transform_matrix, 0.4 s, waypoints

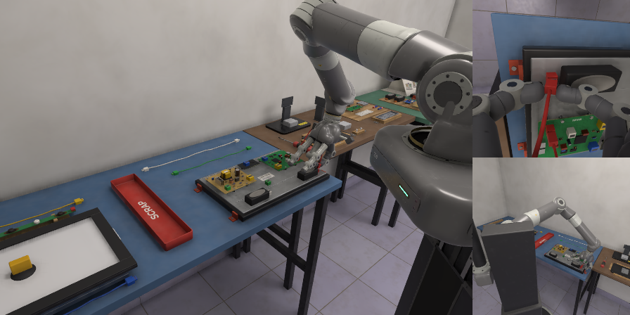R 135 -540 852, 18 13 -98, 74 64 22, 11, tips 0 -20 157, 30 126 156, 0 15 156, -30 126 155. Base. Camera 441 544 1447, 0 -89 -46, -100 -1 3
matrix: -0.653 0.736 0.178 0.135 0.757 0.640 0.131 -0.540 -0.017 0.220 -0.975 0.852; gripper: 0.011; thumb: 0.000 -0.020 0.157; index: 0.030 0.126 0.156; middle: 0.000 0.015 0.156; ring: -0.030 0.126 0.155
base: 0.000 0.000 0.000

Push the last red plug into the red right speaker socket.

matrix: -0.650 0.744 0.154 0.135 0.760 0.640 0.118 -0.538 -0.011 0.194 -0.981 0.852; gripper: 0.028; thumb: 0.000 -0.026 0.157; index: 0.030 0.125 0.157; middle: 0.000 0.026 0.162; ring: -0.030 0.125 0.156
